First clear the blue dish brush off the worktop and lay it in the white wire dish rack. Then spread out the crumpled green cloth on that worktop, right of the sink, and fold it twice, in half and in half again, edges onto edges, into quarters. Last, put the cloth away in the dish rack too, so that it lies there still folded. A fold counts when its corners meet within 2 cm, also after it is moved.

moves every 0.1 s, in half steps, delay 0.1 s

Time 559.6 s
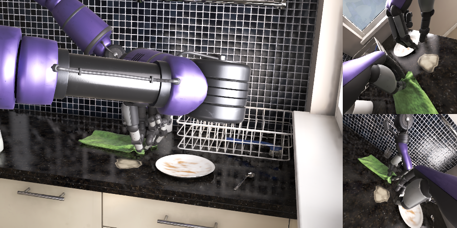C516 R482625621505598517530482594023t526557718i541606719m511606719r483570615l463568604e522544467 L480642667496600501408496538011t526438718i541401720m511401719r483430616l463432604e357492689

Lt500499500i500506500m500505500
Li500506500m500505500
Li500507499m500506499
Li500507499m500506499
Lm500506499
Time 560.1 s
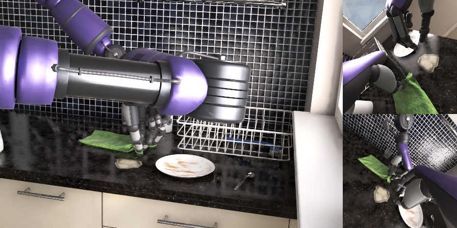C516 R482625621505598517530482594023t526557718i541606719m511606719r483570615l463568604e522544468 L480642667496600501408496538005t526439718i542408720m511407719r483430616l463432604e357492689

Lt500493498i499502499m499502499r500500499
Lt501483496i498506498m499506497r500499496l501499496
L495498498t502475493i497509496m499509495r500500495
L493488499t503474492i497511496m499511495r500500495l501499495
L491478500499500498500r500500495l501499496
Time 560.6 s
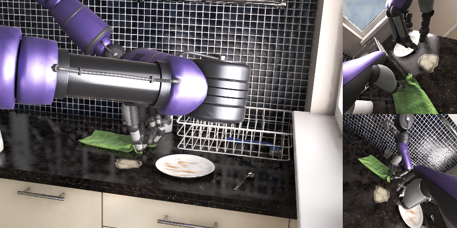C516 R482625621505598517530482594023t526557718i541606719m511606719r483570615l463568604e522544468 L480642667496600501408496538000t526435718i541411719m511409719r483430612l463431601e356491689

L490472503500500496500t503476492r500500495l501499496
L487468505499500494500r500499495l501499496
L481466503496500493500i497512496r500499495l500499496e469534523
L480466506496500493500r499499495l500499496e467536524
L481470507495500496500m499511495r499499495l500499496e476534519
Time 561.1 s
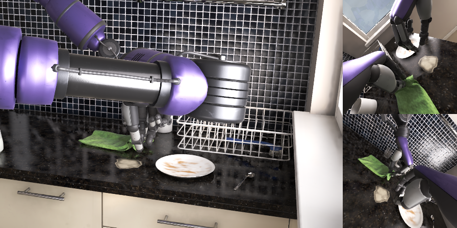C516 R482625621505598517530482594023t526557718i541606719m511606719r483570615l463568604e522544467 L477634668502600500407502538000t526434718i542411720m511410719r483429604l463429594e345489693

L488480504t503476492r499499496l500499496e493534513
Lr500498497l500499497
Lt503475492r500498498l500499498
Lr500497498
hold
